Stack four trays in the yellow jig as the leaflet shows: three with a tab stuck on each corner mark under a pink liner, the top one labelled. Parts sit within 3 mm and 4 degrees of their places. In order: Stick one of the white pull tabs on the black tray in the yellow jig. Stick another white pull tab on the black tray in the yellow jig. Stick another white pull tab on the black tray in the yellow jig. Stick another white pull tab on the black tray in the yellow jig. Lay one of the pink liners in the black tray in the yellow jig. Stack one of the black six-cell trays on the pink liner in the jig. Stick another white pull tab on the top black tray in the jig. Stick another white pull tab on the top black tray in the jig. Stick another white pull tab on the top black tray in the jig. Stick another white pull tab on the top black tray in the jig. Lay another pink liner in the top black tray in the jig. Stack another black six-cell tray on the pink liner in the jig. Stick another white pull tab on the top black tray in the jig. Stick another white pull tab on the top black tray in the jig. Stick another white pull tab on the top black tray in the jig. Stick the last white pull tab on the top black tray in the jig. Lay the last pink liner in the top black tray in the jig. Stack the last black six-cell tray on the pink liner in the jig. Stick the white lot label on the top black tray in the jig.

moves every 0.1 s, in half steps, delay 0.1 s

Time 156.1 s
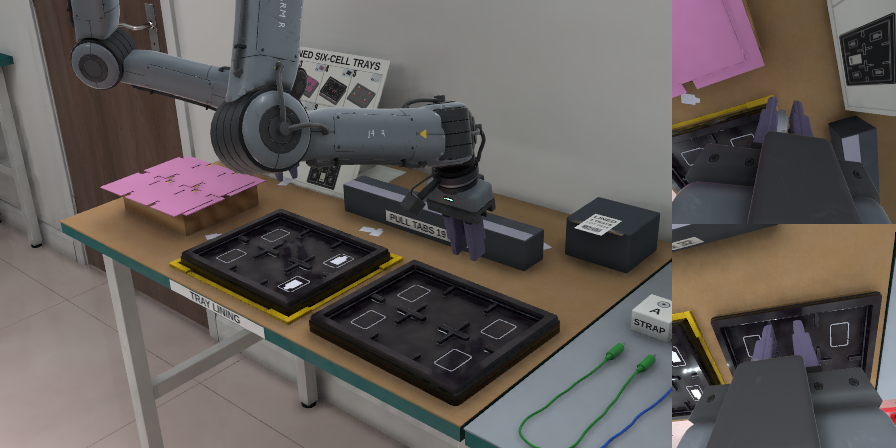C525 R543663558515598514571500429025e473586494 L465665657490596525592500538019e392594639

L502516522502474500500
L502536518502478500500
L502562516500482500500
L499572508500486500500
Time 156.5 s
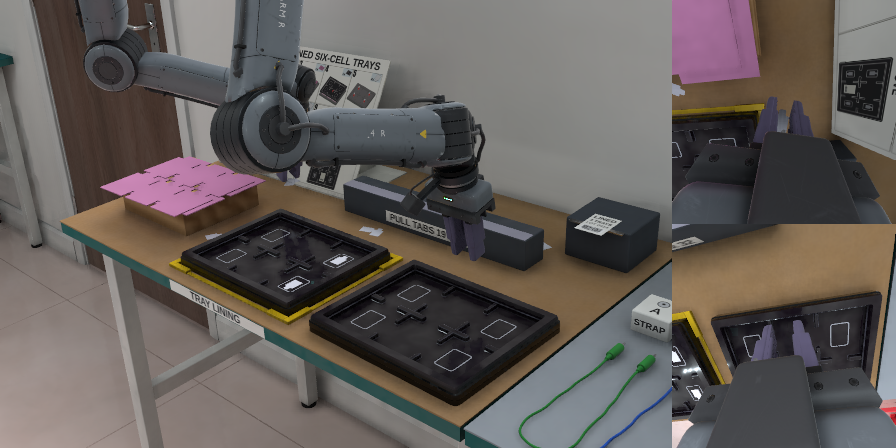C525 R543663558515598514571500429025e473586494 L466671662485596523583500555019e399596629

L497562506500492498500
L499538506502496498500
L498516502
L500502498500500500500
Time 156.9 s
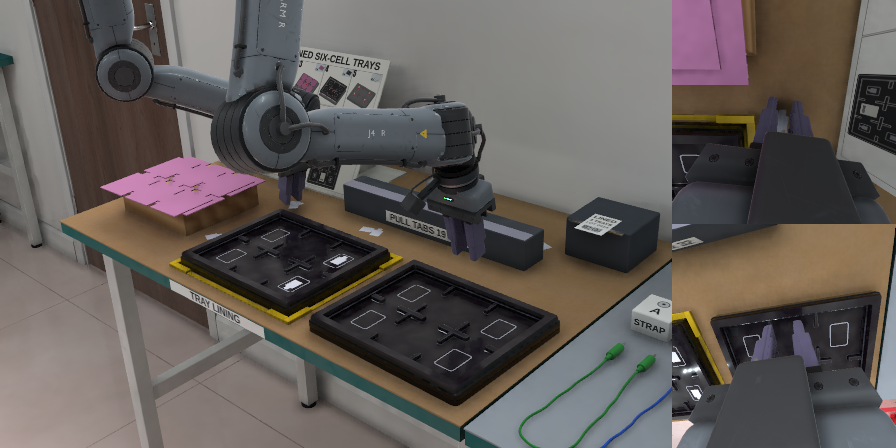C525 R543663558515598514571500429025e473586494 L466682664483596522580500560019e403597622

hold
hold
L500500502500500500508
L500506500
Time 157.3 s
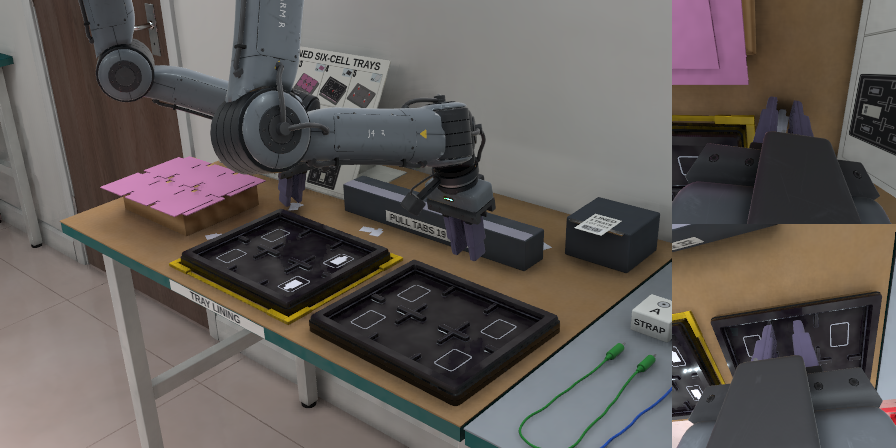C525 R543663557515598514571500429025e473586494 L465682664483596522580500560019e403597622

L498510498
L496510496
L494506497
L496504498
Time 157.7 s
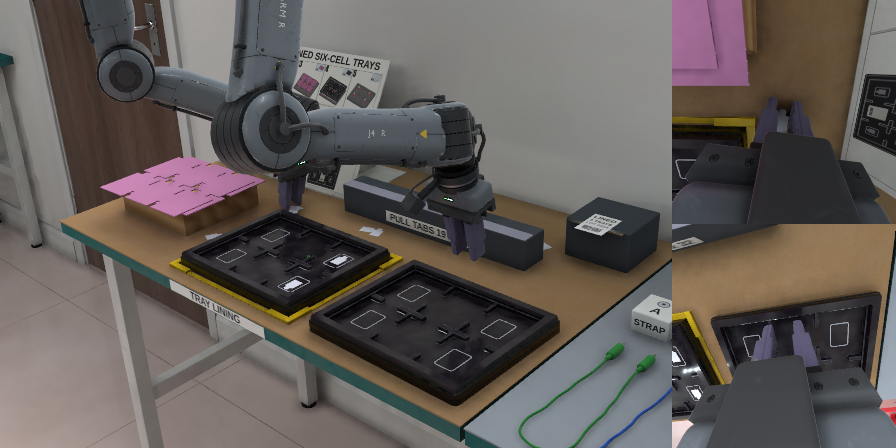C525 R543663557515598514571500429025e473586494 L465684663483596522580500560019e403597620

L496500496
L496500496
L494500495
hold
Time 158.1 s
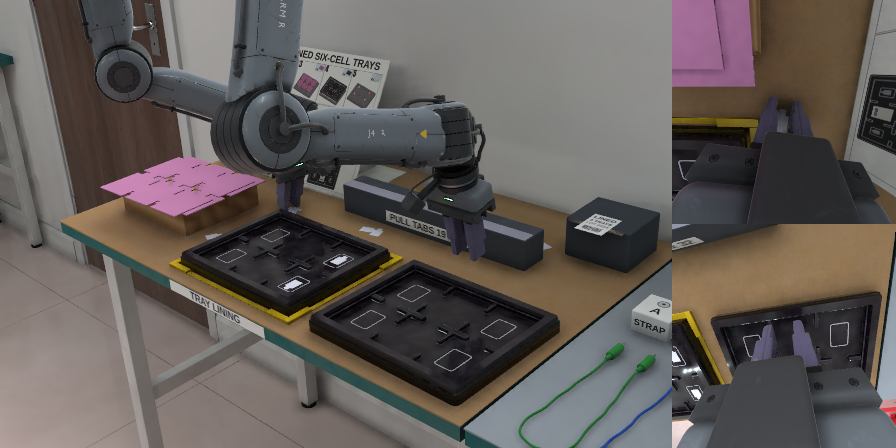C525 R543663558515598514571500429025e473586494 L464684662483596522580500560019e402597620

L496500496
L494500495
L494502495
L496502496
